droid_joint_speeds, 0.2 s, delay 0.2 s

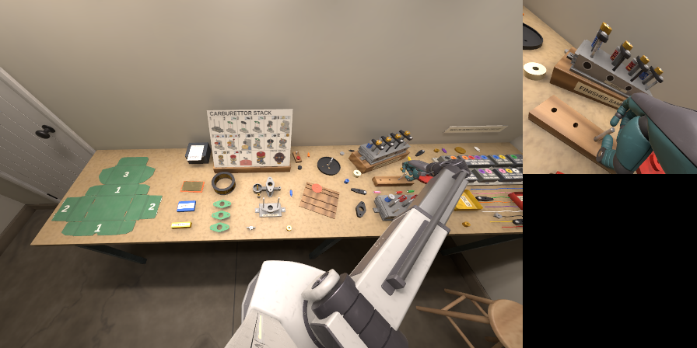R joints 32 83 261 33 -63 -61, 773 -338 922, 0 1 -100, 94 33 0, 4, tips 18 31 104, 18 65 105, 6 37 87, -8 31 78, -18 32 70. Torso joints 709. Base. Camera 22 194 1678, 54 20 -82, 34 -94 0

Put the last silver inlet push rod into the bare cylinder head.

[0.00, 0.00, 0.000, 0.00, 0.00, 0.00, 0.99, 0.000, 0.000, 0.000, 0.002, -0.016, -0.005, 0.000, 0.000, 0.000, 0.000, 0.000, 0.000, 0.000, 0.000, 0.000, 0.000, 0.000, 0.000, 0.00]
